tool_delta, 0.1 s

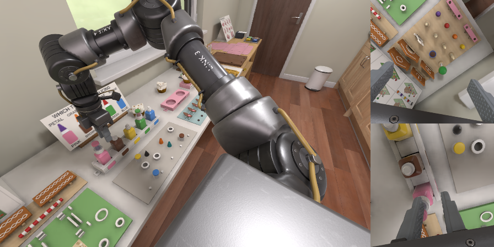R -289 399 379, 0 100 1, 84 0 -55, 27. L -489 221 -111, 0 100 0, 15 0 -99, 110. Base. Camera 553, 0 67 75, 100 0 0

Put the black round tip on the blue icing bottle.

R541534537499499476500 L501498500500500500500 B500500500
